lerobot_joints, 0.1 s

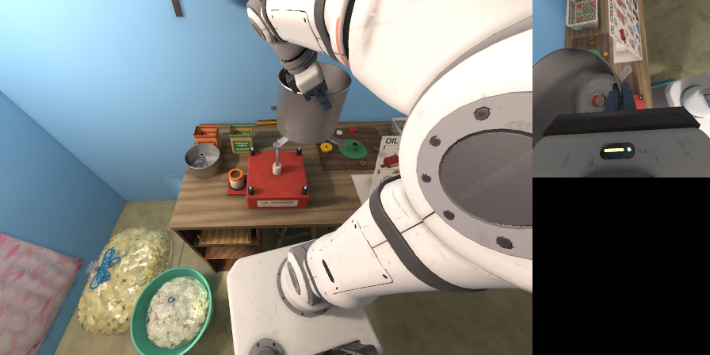R joints -4 -11 112 -37 86 -68, 378 -112 424, -5 -60 -80, -98 20 -9, 6. Torso joints 505. Base. Camera -4 132 689, 59 -15 -80, -24 -97 0
{"j1.pos": -3.9, "j2.pos": -11.3, "j3.pos": 112.3, "j4.pos": -36.7, "j5.pos": 86.2, "j6.pos": -68.1, "grip.pos": 5, "t1.pos": 505.4, "forward.pos": 0.0, "left.pos": 0.0, "turn_left.pos": 0.0}

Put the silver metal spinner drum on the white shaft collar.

{"j1.pos": -10.6, "j2.pos": -13.1, "j3.pos": 109.7, "j4.pos": -35.9, "j5.pos": 92.4, "j6.pos": -63.7, "grip.pos": 0, "t1.pos": 505.6, "forward.pos": 0.0, "left.pos": 0.0, "turn_left.pos": 0.0}
